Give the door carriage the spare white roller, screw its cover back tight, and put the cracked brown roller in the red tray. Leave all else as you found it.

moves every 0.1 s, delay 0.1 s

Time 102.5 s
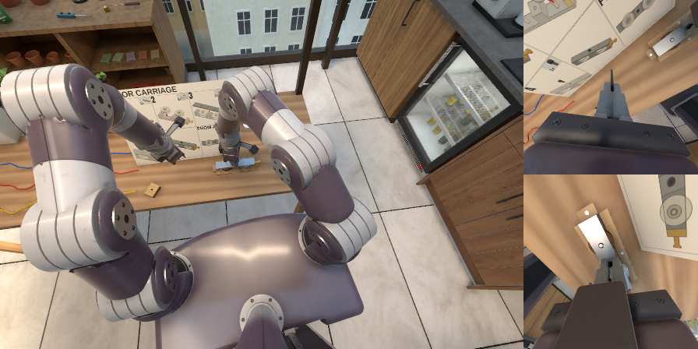C564 R474699357500600500498500600008e495580330 L425670349492594533574528439004e437554298

R500499499500438500500
R500499499501438500500
R500499499501438500500
R500499499501438500500
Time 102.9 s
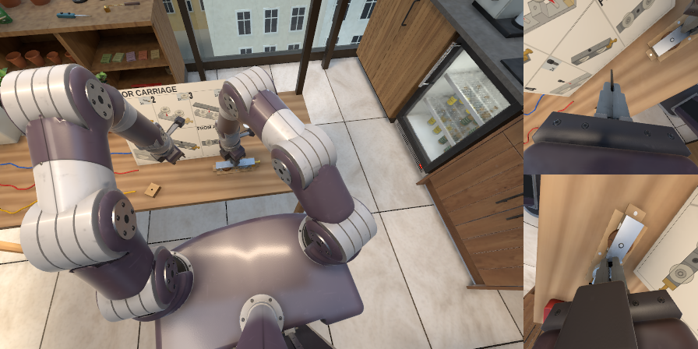C564 R474698357500600500421500561008e495580330 L425670349492594533574528439004e437554298

R500499499500438500500
R500499499500438500500
R500499499501442500500
R500499499501464500500
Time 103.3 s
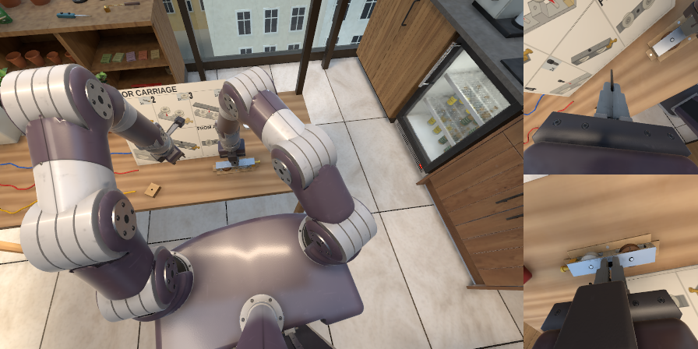C564 R474698357500600500403500476008e495581330 L425670349492594533574528439004e437554298

R501499499500486500500
hold
hold
hold
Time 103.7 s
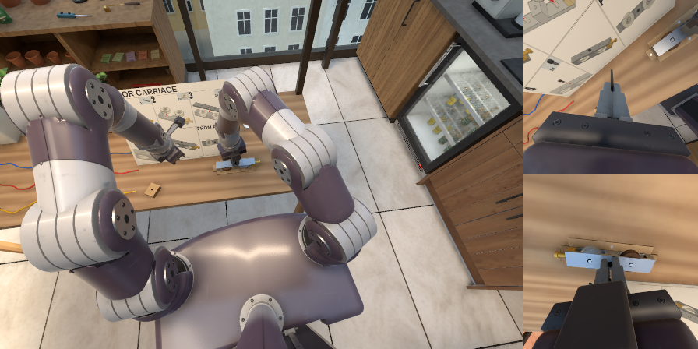C564 R474698357500600500410500456008e496580330 L425670349492594533574528439004e437554298

hold
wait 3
R501499499500525500510
R501499499500550500508
R501499499500561500500
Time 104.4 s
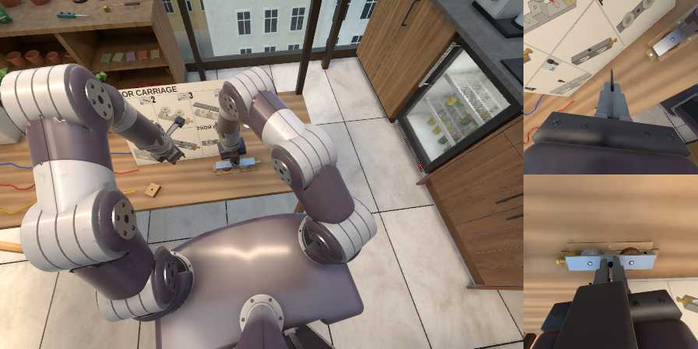C564 R474698357500600500402500478017e496580330 L425670349492594533574528439004e437554298

R501499499500562500500
R501499499500562501500
R501499499500561501500
R501499499500562500500
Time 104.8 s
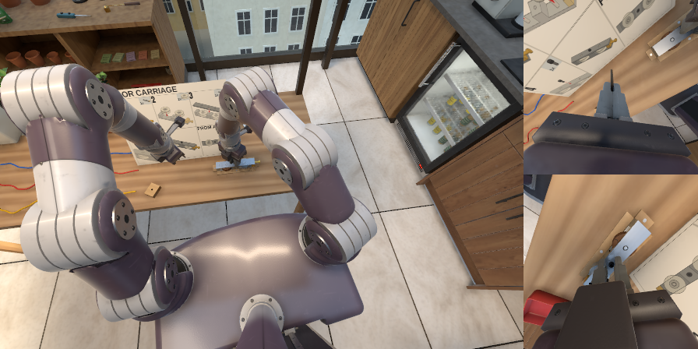C564 R474698357500600500429500570016e496580329 L425670349492594533574528439004e437554298

R500499500500562500500
R500500499500562500500
R501500499499562501500
R501499499499562501500
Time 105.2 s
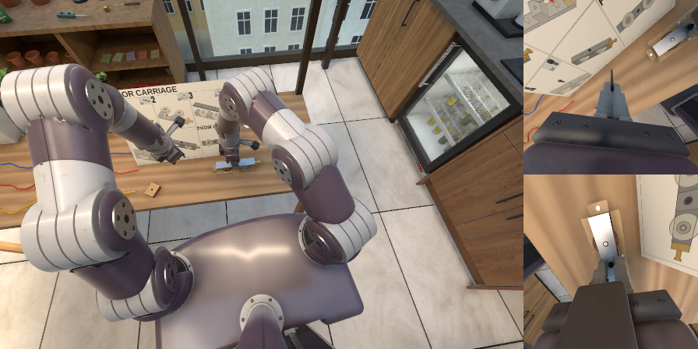C564 R474699357500600500499500600016e496581329 L425670349492594533574528439004e437554298

R501499500500562501500
R501499499500562500500
R500499499500562500500e498499503 Le500501500
R500499499500562501500
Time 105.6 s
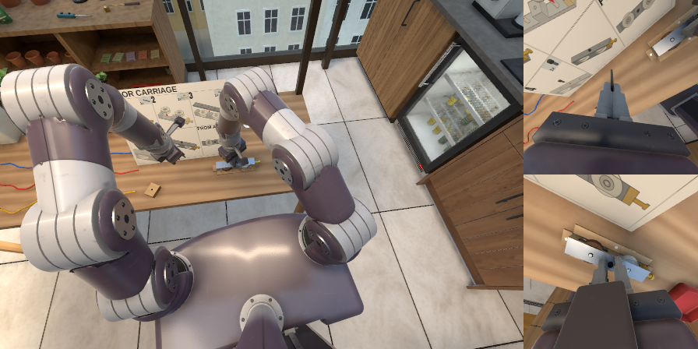C564 R474699357500600500578500563016e496581329 L425670349492594533574528439004e437554298

R501500499500562501500
R501499499499562501500
R500498500499561501500
R500499500500562500500
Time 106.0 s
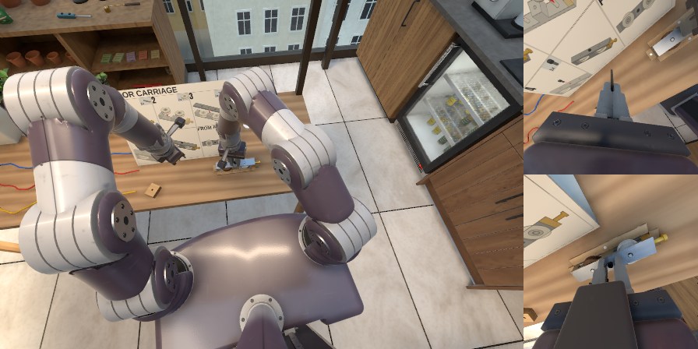C564 R474699357500600500598500478016e495581330 L425671349492594533574528438004e437555298

R501500499500562500500
R501499498500562501500
R501499499500562501500
R501499499500562500500
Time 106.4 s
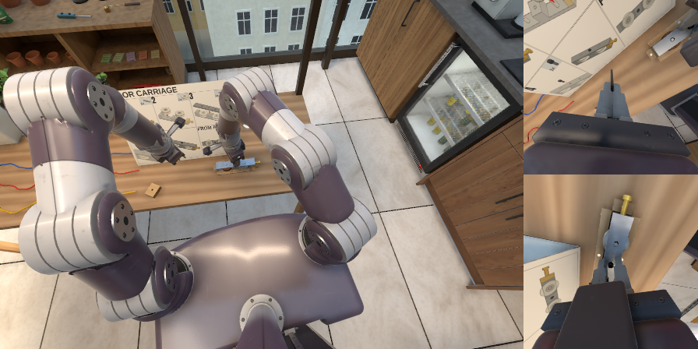C564 R474699357500600500544500410016e495581330 L425671349492594533574528439004e437555298

R501500499500562500500
R501500499500562500500
R501499499500558501500
R501499499500537501500
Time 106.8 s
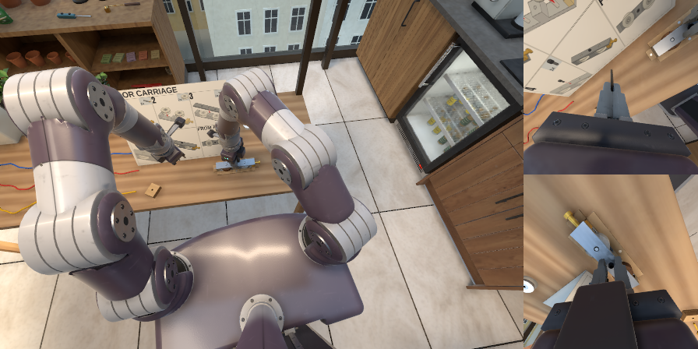C564 R474699357500600500458500409016e495581330 L425671349492594533574528439004e437555298

hold
hold
hold
R500499500500475500484
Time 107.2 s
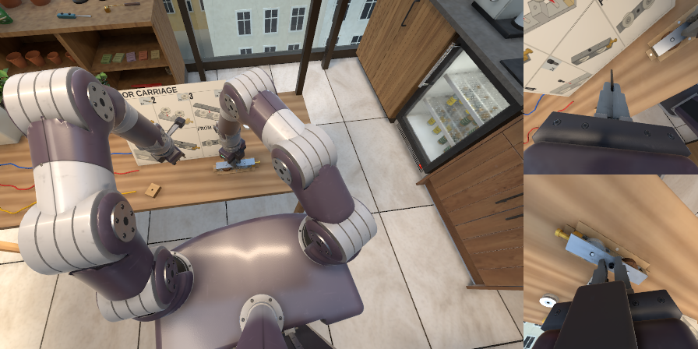C564 R474699357500600500439500421016e496581330 L425671349492594533574528439004e437555298

R500499499500450499500
R501499499501439499500
R501499499501438500500
R501499499500438500500
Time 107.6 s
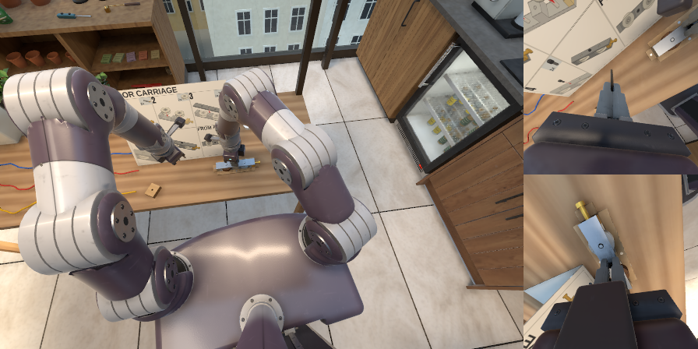C564 R474699357500600500502500400008e495581330 L425671349492594533574528439004e437555297

R501499499500438500500
R501499499500438500500
R501499499500438499500
R501499499501438499500
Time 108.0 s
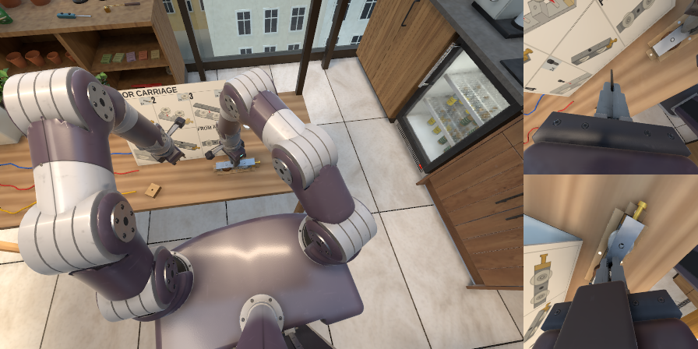C564 R474699357500600500579500439008e496581330 L425671349492594533574528439004e437555297

R501499499501438500500
R501499499500438500500
R501499499500438499500
R501499499500438499500
